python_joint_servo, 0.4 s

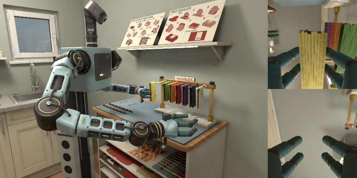R joints 18 56 -39 93 1 22 -37, 587 -211 1092, 75 66 0, -66 75 0, 36, tips 18 -26 131, 19 26 131, -19 26 131, -19 -26 131. L joints -50 11 41 115 -47 62 -15, 316 361 1065, 86 -51 0, 51 86 5, 35, tips 19 26 131, 19 -25 131, -19 -25 131, -19 26 130. Torso joints 840. Base. Camera 584 -904 1368, -30 93 -20, 95 30 -2
right.servo_j([0.317, 0.976, -0.677, 1.620, 0.015, 0.382, -0.643])
right.gripper.move(0.036)
right.move_thumb(0.018, -0.026, 0.131)
right.move_index(0.019, 0.026, 0.131)
right.move_middle(-0.019, 0.026, 0.131)
right.move_ring(-0.019, -0.026, 0.131)
left.servo_j([-0.865, 0.197, 0.720, 2.000, -0.818, 1.090, -0.256])
left.gripper.move(0.035)
left.move_thumb(0.019, 0.026, 0.131)
left.move_index(0.019, -0.025, 0.131)
left.move_middle(-0.019, -0.025, 0.131)
left.move_ring(-0.019, 0.026, 0.130)
torso.move(0.840)
base.move(0.000, 0.000, 0.000)

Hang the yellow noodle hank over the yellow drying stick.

right.move_thumb(0.019, -0.026, 0.132)
left.servo_j([-0.800, 0.256, 0.725, 1.911, -0.801, 1.097, -0.245])
left.gripper.move(0.020)
left.move_thumb(0.019, 0.022, 0.130)
left.move_index(0.019, -0.019, 0.129)
left.move_middle(-0.019, -0.019, 0.129)
left.move_ring(-0.019, 0.019, 0.129)
